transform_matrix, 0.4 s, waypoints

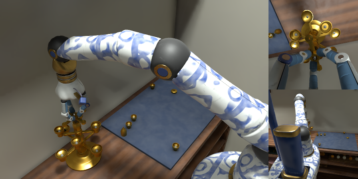R 636 180 229, 2 0 -100, 68 73 1, 18, tips 0 -13 146, 16 8 147, -17 10 146. Base. Camera 58 525 802, 53 -60 -60, -77 -64 -3
matrix: -0.733 0.680 0.018 0.636 0.680 0.733 0.002 0.180 -0.012 0.014 -1.000 0.229; gripper: 0.018; thumb: 0.000 -0.013 0.146; index: 0.016 0.008 0.147; middle: -0.017 0.010 0.146
base: 0.000 0.000 0.000

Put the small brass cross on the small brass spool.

matrix: -0.728 0.686 0.015 0.635 0.686 0.728 -0.013 0.180 -0.020 0.001 -1.000 0.219; gripper: 0.003; thumb: 0.000 -0.002 0.140; index: -0.003 0.001 0.137; middle: 0.001 0.003 0.137
